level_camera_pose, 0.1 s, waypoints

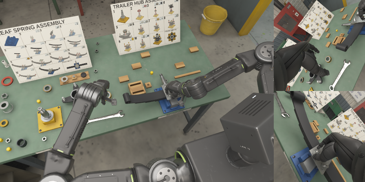R 194 875 463, -1 100 0, -68 0 74, 12, tips 13 21 105, 13 54 107, 6 37 62, -8 35 55, -18 34 49. L -111 755 396, 0 100 0, -14 0 -99, 45, tips 13 0 104, 13 -79 106, 6 -37 62, -8 -34 55, -18 -33 50. Base. Camera 988, 3 88 48, 100 -3 0
R549719366499600500432500574012t500500500i500500500m500500500r500500500l500500500 L472689349500600500486500401045t500500500i500500500m500500500r500500500l500500500 B500500500

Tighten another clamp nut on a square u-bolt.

R549719366499600500432500574005t486506500i512495500r500500499 L472689349501600500487500401045m500500499r500500499 B500501500
